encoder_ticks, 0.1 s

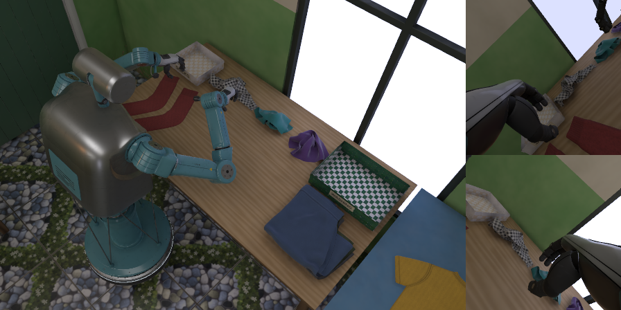R joints 58 33 -34 119 29 -89 37, 581 -173 175, 24 4 -97, 96 16 25, 45, tips 15 17 124, 21 77 125, 4 77 125. L joints 59 29 -39 125 25 -96 43, 553 129 182, 26 -4 -97, -95 17 -26, 45, tips 15 -17 124, 21 -77 125, 4 -77 125. Torso joints 222. Base. Camera -350 -991 1538, 44 37 -82, 67 -74 3
2705,2428,1660,3402,2383,1035,2468,45,15,17,124,21,77,125,4,77,125,2724,2375,1604,3465,2331,958,2533,45,15,-17,124,21,-77,125,4,-77,125,222,0,0,2048

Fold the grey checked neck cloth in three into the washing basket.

2729,2393,1642,3294,2360,1083,2442,45,15,17,124,21,76,125,4,77,125,2723,2376,1604,3465,2331,959,2532,45,15,-17,124,22,-76,125,4,-77,125,222,0,0,2048
